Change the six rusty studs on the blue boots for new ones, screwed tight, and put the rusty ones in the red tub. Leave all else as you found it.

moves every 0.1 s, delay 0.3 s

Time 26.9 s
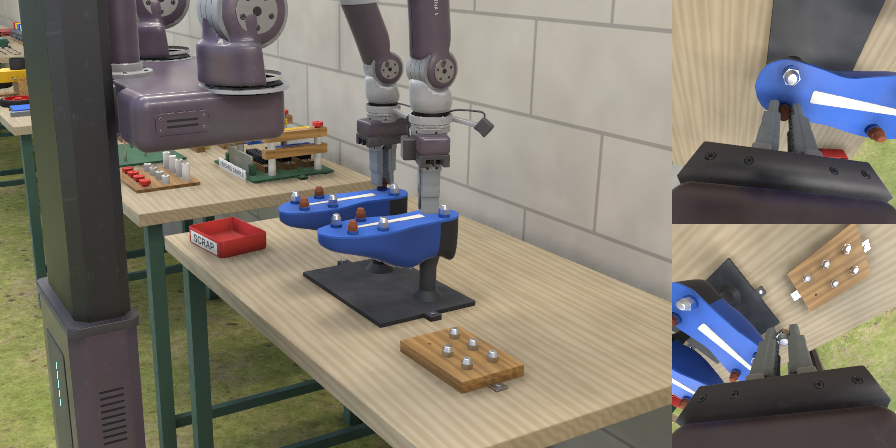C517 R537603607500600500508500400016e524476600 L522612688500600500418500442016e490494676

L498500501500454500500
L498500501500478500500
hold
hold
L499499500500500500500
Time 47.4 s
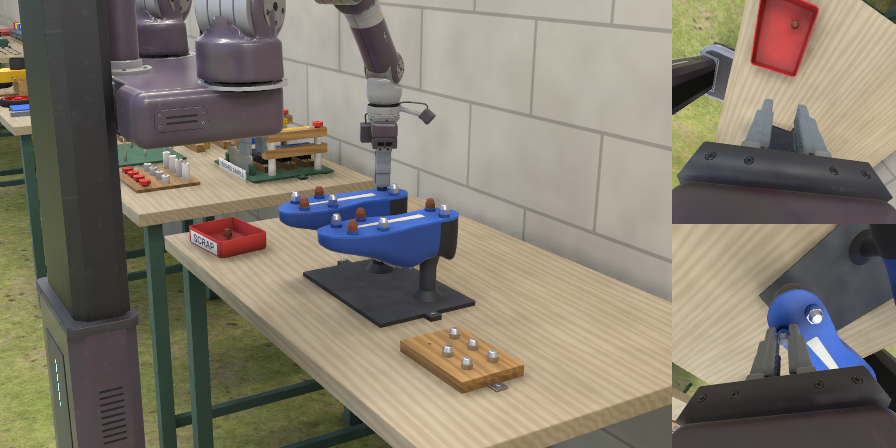C517 R523613688500600500492500400016e500509640 L455602715499600500574501568030e443480692

R499499499499562501500
R499499499500562501500
R499499499500563500500
R500499500500563500500
R500499500500563500500
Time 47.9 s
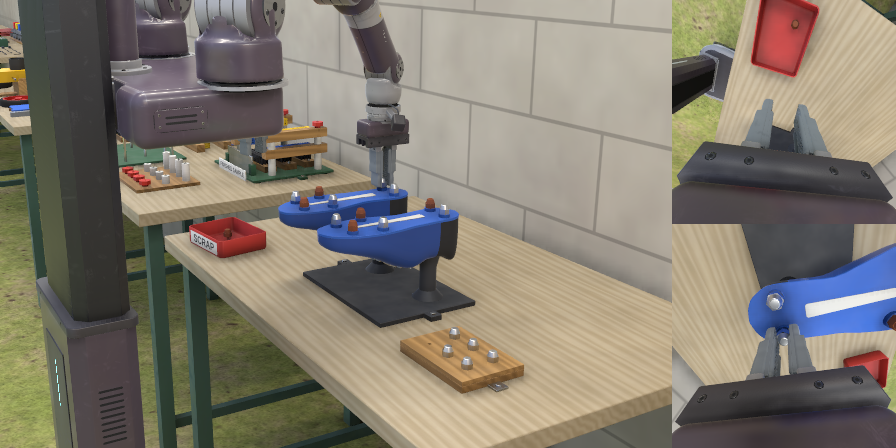C517 R522613688500600500407500464016e500509640 L455602715499600500573501568030e443480692

R500499500500562500500
R500499499500562500500
R500499499500562500500
R500499499500563500500
R500499499500563500500
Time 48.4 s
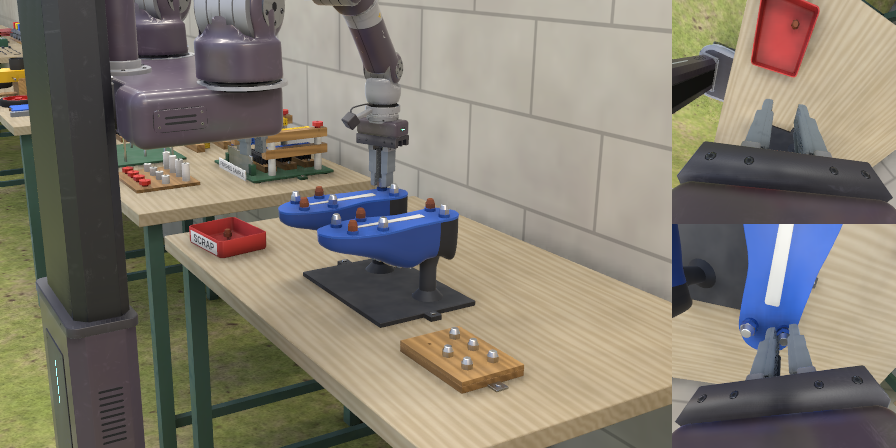C517 R522613688500600500427501569016e500509640 L455602715499600500573500568030e443480692

R500499499500562500500
R500499499500562500500
R500499499500562500500
R500499499500562500500
R500499498500562500500
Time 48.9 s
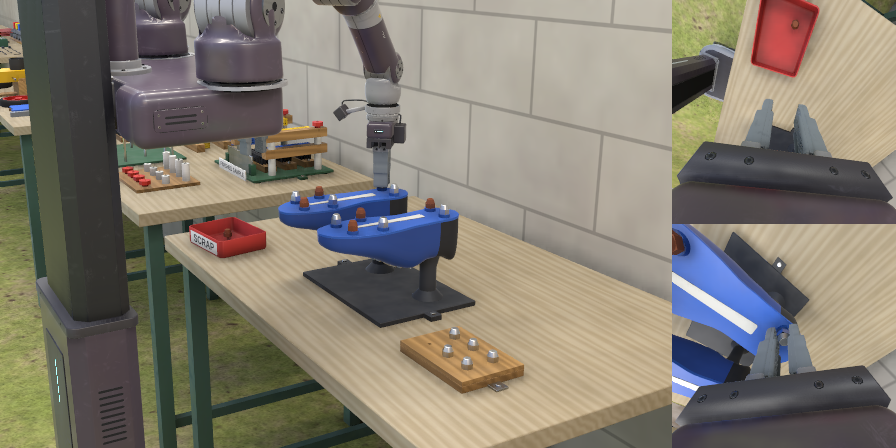C517 R522613688500600500530500595016e500509640 L455602715499600500573500568030e443480692

R500499498500563500500
R500499498500559500500
R500499498500538500500
hold
R500499498500502500500
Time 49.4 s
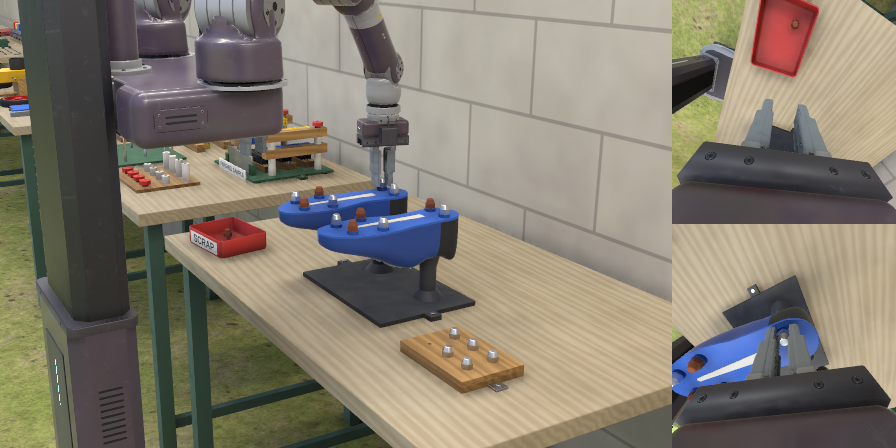C517 R522613688500600500599500514016e500509640 L455602716499600500573501568030e443480692

hold
R500499498500500500510
R500499498500500500509
hold
hold
R499498499500496500500
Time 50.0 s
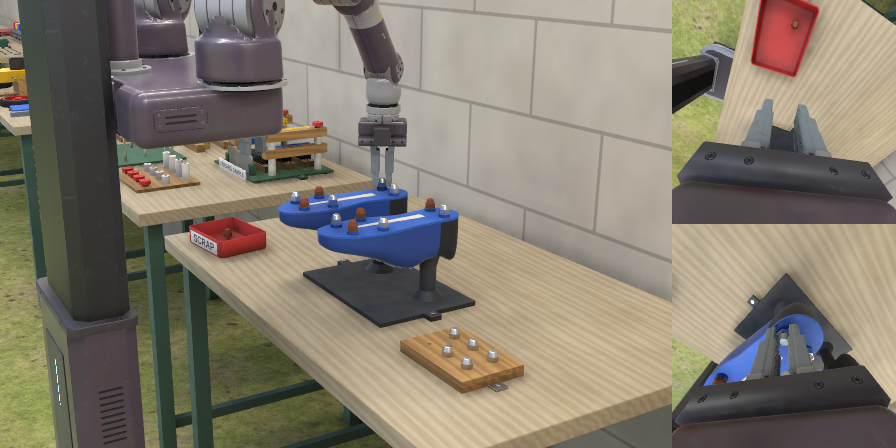C517 R522613688500600500600500492021e500509640 L455602715499600500573501568030e443480692

R499498499500476500500
R499499499500454500500
R499499498500441500500
R500499498501439500500
R500499499501439500500
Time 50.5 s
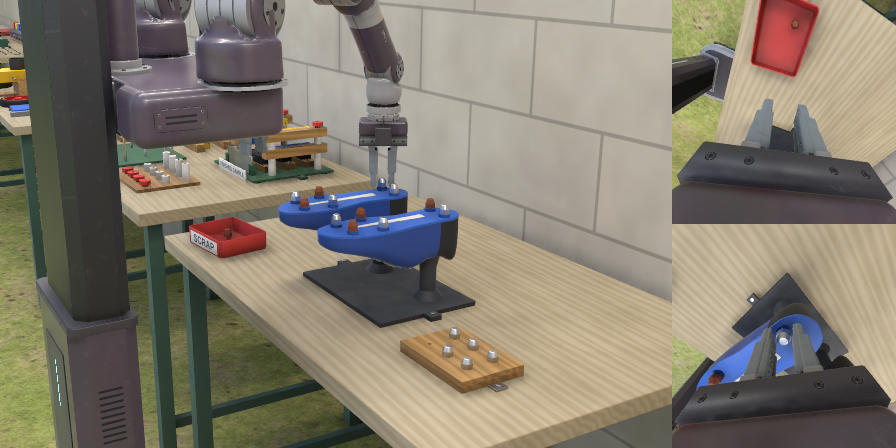C517 R523613688500600500600500505025e500509640 L455602715499600500573501568030e443480692

R500499499500440500500
R499499499500439500500
R499499498500439500500
R499499498501440500500
R500499498501440500500e501498502 Le500500499
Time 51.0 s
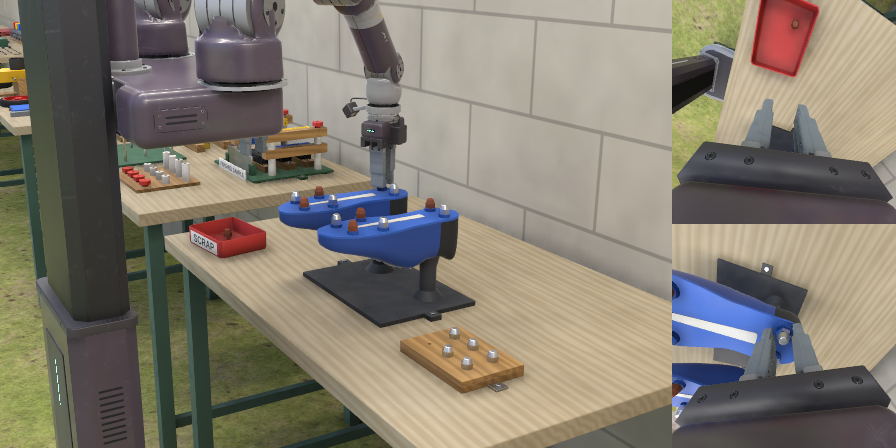C517 R523613688500600500544500590025e500509640 L455602715499600500573501568030e443480692

R500499499500439500500
R500499499500439500500
R499499499500439500500
R500499498501440500500
R500499498501440499500
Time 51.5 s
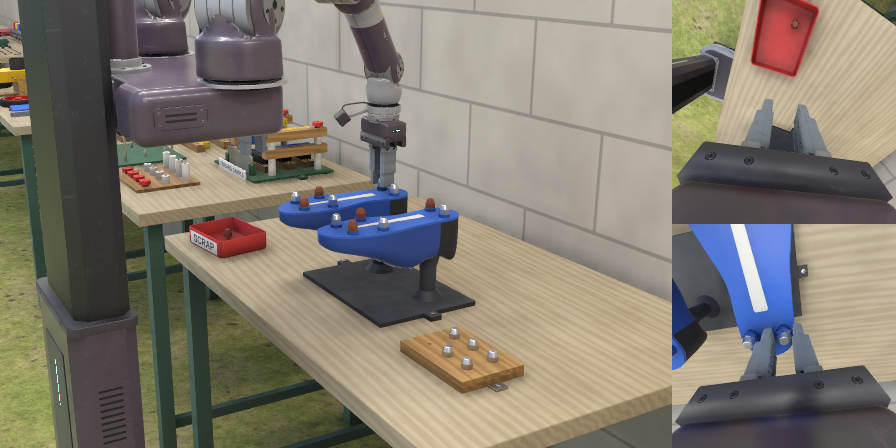C517 R522613688500600500441500580025e500509641 L455602716499600500573500568030e443480691

R500499498501439499500
R499499499500439500500
R499499499500439500500
R500499499500439500500
R500499498501440500500
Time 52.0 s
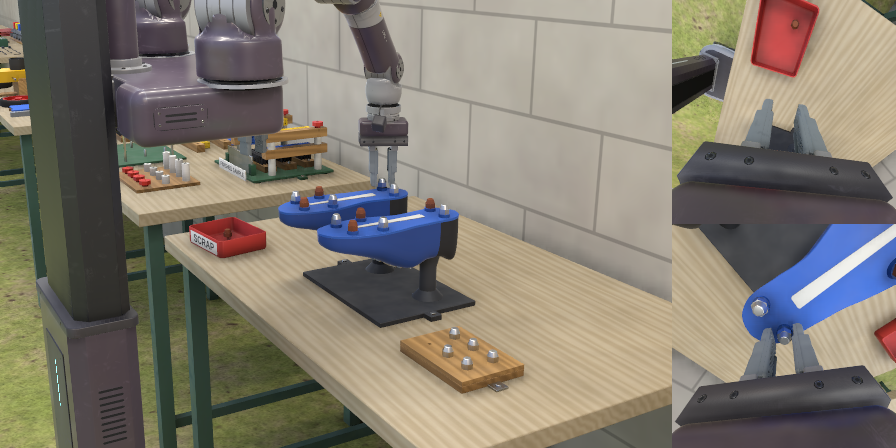C517 R523613688500600500401500484025e500509640 L455602715499600500573501568030e443480691

R499499498501439500500
R499498498501439499500
R500499499500439499500
R500499499500443500475
R499499499500464500500
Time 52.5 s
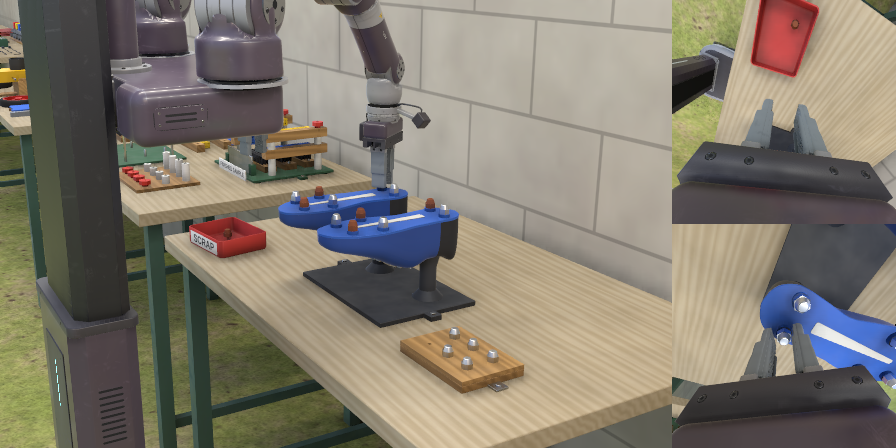C517 R522613688500600500468500405025e500509640 L455602715499600500573501568030e443480691

R499499498501486500500
hold
R500499499500504500500
R500499499500525500500
R500499499500547500500
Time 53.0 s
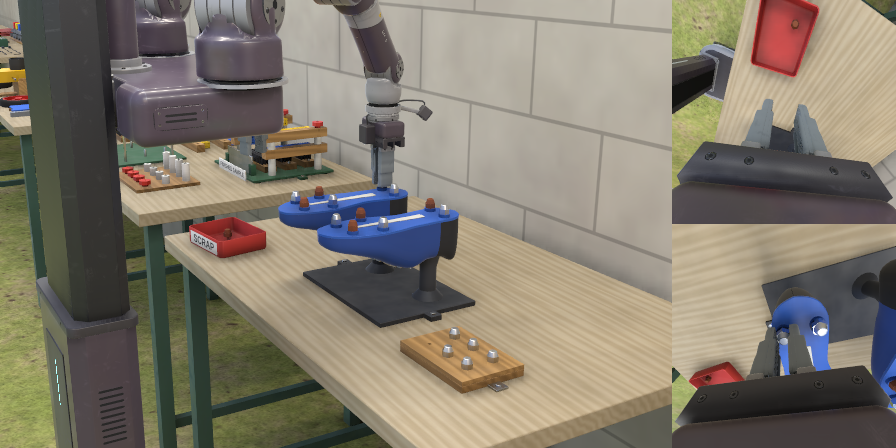C517 R522613688500600500543500410016e500509640 L455602715499600500573501568030e443480691

R500499499500559500500
R499499499500561500500
R499499499500561500500
R499499499500561500500
R500499499500561500500
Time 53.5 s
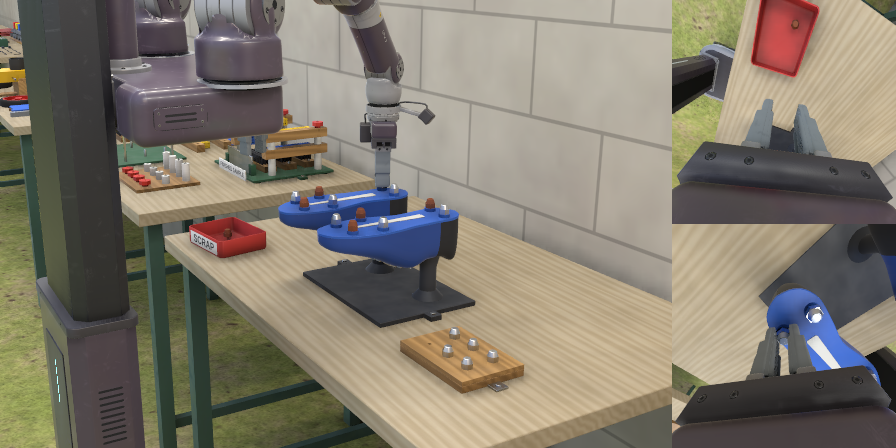C517 R522613688500600500489500401016e500509640 L455602715499600500573500568030e443480691

R500499499500561500500
R500499499500561500500
R500499499500562501500
R500499499500561501500
R500499499500561500500
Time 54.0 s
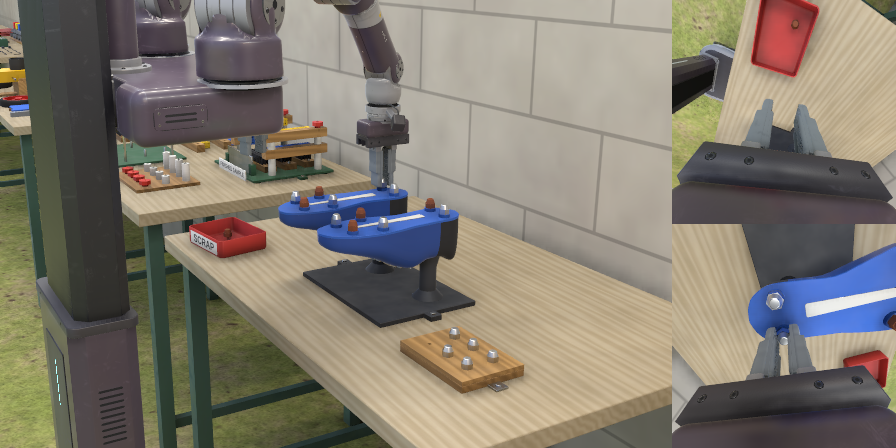C517 R522613688501600500407501464016e500509640 L455602715499600500573500568030e443480691

R500499499500561500500
R500499499500561500500
R500499499500561500500
R500499499500561500500
R500499499500561500500
